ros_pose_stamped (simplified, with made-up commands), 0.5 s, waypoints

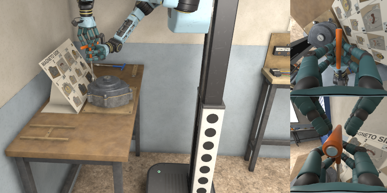R 518 -47 1091, 45 89 1, 89 -45 -1, 0, tips 18 -8 131, 19 6 131, -19 8 130, -19 -5 130. L 512 -57 1153, 0 0 -100, 87 -50 0, 23, tips 18 20 131, 19 -20 131, -19 -19 131, -19 20 131. Base. Camera 157 1165 1520, 5 -88 -47, -100 -6 0
right_pose: {position: {x: 0.5178, y: -0.0467, z: 1.0909}, orientation: {x: -0.601, y: -0.366, z: -0.604, w: 0.375}}
right_gripper: {position: 0.0000}
right_thumb: {thumb_x: 0.0185, thumb_y: -0.0075, thumb_z: 0.1305}
right_index: {index_x: 0.0186, index_y: 0.0056, index_z: 0.1307}
right_middle: {middle_x: -0.0186, middle_y: 0.0078, middle_z: 0.1304}
right_ring: {ring_x: -0.0186, ring_y: -0.0054, ring_z: 0.1304}
left_pose: {position: {x: 0.5119, y: -0.0572, z: 1.1526}, orientation: {x: -0.865, y: -0.502, z: 0.001, w: 0.000}}
left_gripper: {position: 0.0231}
left_thumb: {thumb_x: 0.0184, thumb_y: 0.0195, thumb_z: 0.1312}
left_index: {index_x: 0.0186, index_y: -0.0198, index_z: 0.1311}
left_middle: {middle_x: -0.0186, middle_y: -0.0195, middle_z: 0.1310}
left_ring: {ring_x: -0.0186, ring_y: 0.0200, ring_z: 0.1312}
base: {forward: 0.0000, left: 0.0000, turn_left: 0.000}

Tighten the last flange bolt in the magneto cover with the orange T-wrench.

right_pose: {position: {x: 0.5177, y: -0.0467, z: 1.0911}, orientation: {x: -0.601, y: -0.367, z: -0.604, w: 0.375}}
right_thumb: {thumb_x: 0.0185, thumb_y: -0.0055, thumb_z: 0.1299}
right_index: {index_x: 0.0186, index_y: 0.0018, index_z: 0.1292}
right_middle: {middle_x: -0.0186, middle_y: 0.0048, middle_z: 0.1284}
right_ring: {ring_x: -0.0186, ring_y: -0.0016, ring_z: 0.1291}
left_pose: {position: {x: 0.5123, y: -0.0566, z: 1.1455}, orientation: {x: -0.863, y: -0.506, z: -0.001, w: 0.000}}
left_gripper: {position: 0.0085}
left_thumb: {thumb_x: 0.0184, thumb_y: 0.0111, thumb_z: 0.1312}
left_index: {index_x: 0.0186, index_y: -0.0118, index_z: 0.1312}
left_middle: {middle_x: -0.0186, middle_y: -0.0115, middle_z: 0.1310}
left_ring: {ring_x: -0.0186, ring_y: 0.0120, ring_z: 0.1312}
base: {forward: -0.0001, left: -0.0001, turn_left: 0.000}
